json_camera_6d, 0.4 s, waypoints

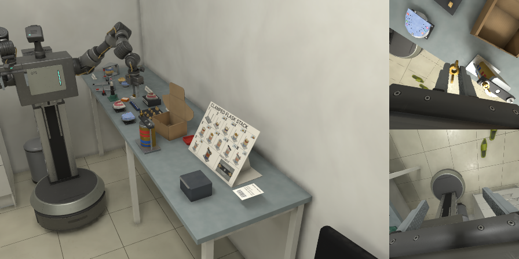R -987 -242 1967, 1 89 46, -87 23 -43, 110. L -350 -208 2123, 1 89 46, 76 30 -58, 19. Base. Camera 1039, -1 -89 -46
{"right": {"position": [-0.987, -0.242, 1.967], "rotation": [0.485, 0.401, -0.777, -0.874, 0.233, -0.426], "gripper": 0.110}, "left": {"position": [-0.350, -0.208, 2.123], "rotation": [0.650, -0.354, 0.672, 0.760, 0.296, -0.579], "gripper": 0.019}, "base": [0.000, 0.000, 0.000]}

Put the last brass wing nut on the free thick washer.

{"right": {"position": [-0.984, -0.243, 1.968], "rotation": [0.485, 0.400, -0.777, -0.874, 0.231, -0.427], "gripper": 0.110}, "left": {"position": [-0.348, -0.210, 2.126], "rotation": [0.650, -0.352, 0.673, 0.760, 0.295, -0.579], "gripper": 0.007}, "base": [0.010, 0.000, -0.039]}
